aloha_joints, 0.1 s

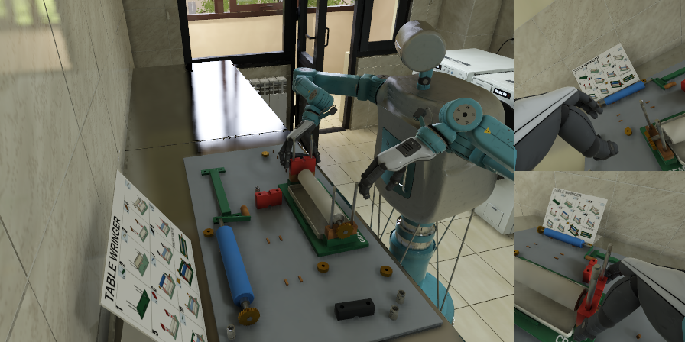R joints 103 41 -87 127 56 -67 103, 479 -33 114, -2 48 -87, 100 1 -2, 95, tips 15 -8 124, 21 102 125, 4 102 125. L joints 126 88 -79 124 86 -81 53, 453 367 251, 17 -21 -96, -97 -20 -13, 60, tips 15 -9 125, 21 -84 126, 4 -84 126. Torso joints 238. Base. Camera 883 991 713, -21 -84 -50, -97 25 -2
[2.195, 1.534, -1.372, 2.163, 1.496, -1.408, 0.920, 0.62, 0.015, -0.009, 0.125, 0.021, -0.084, 0.126, 0.004, -0.084, 0.126, 1.790, 0.717, -1.515, 2.224, 0.983, -1.164, 1.800, 0.99, 0.015, -0.008, 0.124, 0.021, 0.102, 0.125, 0.004, 0.102, 0.125, 0.238, 0.000, 0.000, 0.000]

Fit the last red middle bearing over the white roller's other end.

[2.195, 1.534, -1.372, 2.164, 1.497, -1.409, 0.920, 0.62, 0.015, -0.009, 0.125, 0.021, -0.084, 0.126, 0.004, -0.084, 0.126, 1.806, 0.732, -1.502, 2.229, 1.013, -1.168, 1.785, 0.99, 0.015, -0.008, 0.124, 0.021, 0.102, 0.125, 0.004, 0.102, 0.125, 0.238, 0.000, 0.000, 0.000]
